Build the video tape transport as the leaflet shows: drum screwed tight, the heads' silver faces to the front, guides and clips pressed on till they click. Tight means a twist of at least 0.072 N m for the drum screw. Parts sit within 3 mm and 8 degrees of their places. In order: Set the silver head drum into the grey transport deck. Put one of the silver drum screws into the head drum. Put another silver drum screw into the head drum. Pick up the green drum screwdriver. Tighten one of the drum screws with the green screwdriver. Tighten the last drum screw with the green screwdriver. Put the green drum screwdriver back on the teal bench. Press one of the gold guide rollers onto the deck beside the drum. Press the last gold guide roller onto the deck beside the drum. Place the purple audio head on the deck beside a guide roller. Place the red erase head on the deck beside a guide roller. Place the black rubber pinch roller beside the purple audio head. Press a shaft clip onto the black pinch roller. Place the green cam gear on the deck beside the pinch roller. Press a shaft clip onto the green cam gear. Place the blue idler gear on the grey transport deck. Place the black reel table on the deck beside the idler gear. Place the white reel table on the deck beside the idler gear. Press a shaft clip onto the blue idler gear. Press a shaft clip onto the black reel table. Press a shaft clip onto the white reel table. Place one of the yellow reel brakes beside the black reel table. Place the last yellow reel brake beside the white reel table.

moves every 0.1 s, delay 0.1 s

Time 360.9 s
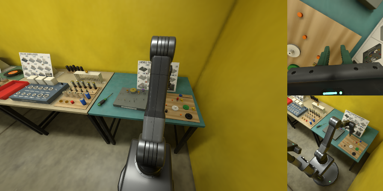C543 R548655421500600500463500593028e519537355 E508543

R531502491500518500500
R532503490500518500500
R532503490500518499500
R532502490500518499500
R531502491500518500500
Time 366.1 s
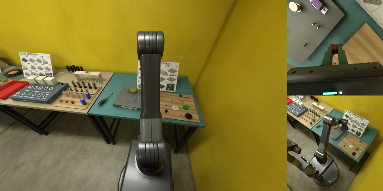C543 R517652418501600500584500555013e504532350 E508543

R446494504501516500500
R447494504500517500500
R447495504500517501500
R447495504500516501500
R446494504500516501500
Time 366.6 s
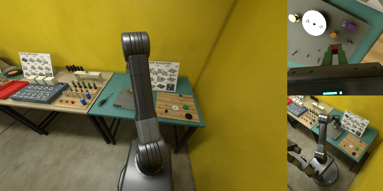C543 R488649421501600500597499526013e490533348 E508543

R446495504500516501500
R447495504500516500500
R448497504500516500500
R451505504500516501500
R458514503501515501500
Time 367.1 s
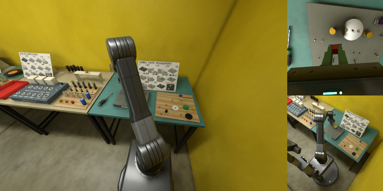C543 R458647424501600500600499495013e476537349 E508543

R476521501501510501500
R492522499500504501500
R501514499
R502504499
hold
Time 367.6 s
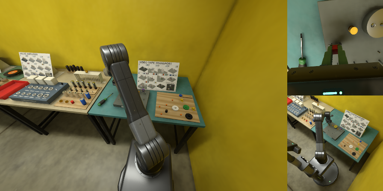C543 R446657425500600499598500480013e469544353 E508543

hold
hold
hold
R502499499
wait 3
R501501499
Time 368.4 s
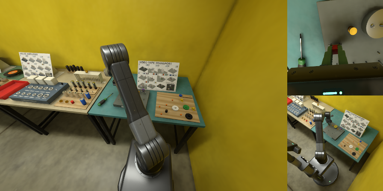C543 R446657425500600500598500480013e469544353 E508543

R502503500
R502505500
R501506499
R500506498
R501505499
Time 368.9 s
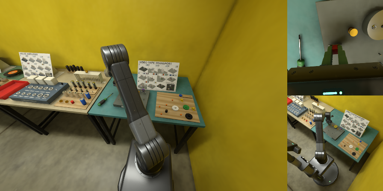C543 R446659425500600500598500480013e469545354 E508543

R501503499
R501502499
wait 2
R501500499500500500514
R501500499500500500510
hold
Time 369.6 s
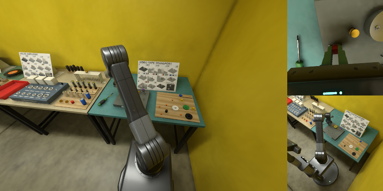C543 R446661425500600500598500480013e468546355 E508543

hold
hold
hold
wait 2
R500492499
R501484498
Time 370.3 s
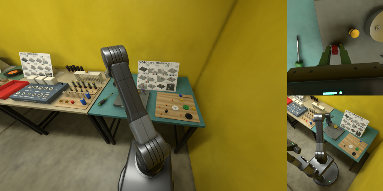C543 R447662425500600500598500480023e468546355 E508543

R506475493501498500500
R514471487500496500511
R529481482500496500500
R543496478500495500500
R549503476500495500500
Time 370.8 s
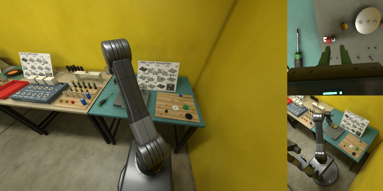C543 R453651421500600500599500484034e474538348 E508543

R550503477500495500500
R550503477500495499500
R550503477500495499500
R550503476500495500500
R550503477500495500500
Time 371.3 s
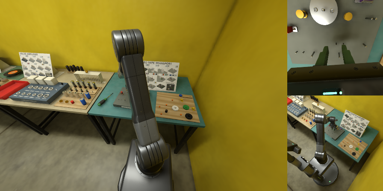C543 R480653408500600500600500494034e487529342 E508543

R549503477500495499500
R549503477500495499500
R550503477500495500500
R550503477500495500500
R549503477500495499500
